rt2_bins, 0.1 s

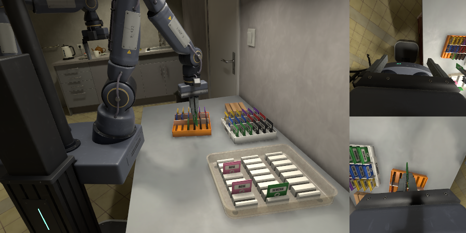R 203 -443 147, -1 0 -100, -35 94 0, 5. L 378 -1 381, 0 0 -100, 0 -100 0, 110. Base. Camera -605 -508 500, 89 17 -41, 13 -99 -11

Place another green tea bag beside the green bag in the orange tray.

0 141 141 128 129 128 114 242 128 128 128 128 128 128 0 128 128 128
